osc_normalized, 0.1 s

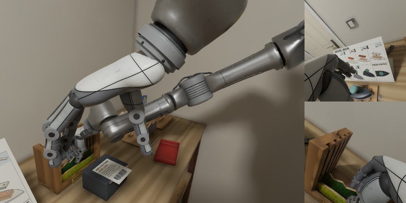R 808 -383 67, 4 8 -100, 84 -54 -1, 11, tips 16 38 134, 24 65 134, 6 65 133, -11 67 131. L 674 -17 370, 0 0 -100, -100 0 0, 104, tips 9 10 133, 25 -112 135, 6 -113 135, -11 -113 131. Base. Camera 662 222 534, -20 -92 -35, -98 18 9

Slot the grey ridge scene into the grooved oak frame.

[0.000, 0.000, 0.025, 0.000, 0.000, 0.000, 0.58, -0.002, -0.021, 0.001, 0.006, 0.019, -0.002, 0.000, 0.021, 0.000, 0.000, 0.019, 0.000, 0.000, 0.000, 0.000, 0.000, 0.000, 0.000, -1.00, 0.000, 0.000, 0.000, 0.000, 0.000, 0.000, 0.000, 0.000, 0.000, 0.000, 0.000, 0.000, 0.000, 0.000, 0.000]
